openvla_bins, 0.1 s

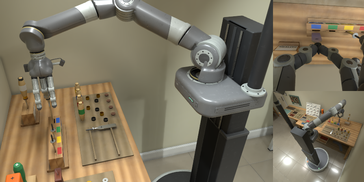R -405 13 1164, 3 87 49, 28 46 -84, 1, tips 0 -14 175, 30 97 176, 0 10 178, -30 95 176. Base. Camera 1721, 1 -84 -54

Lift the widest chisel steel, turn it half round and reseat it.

132 126 128 124 126 126 0 128 128 128 128 128 128 128 128 128 128 128 128 128 128 128
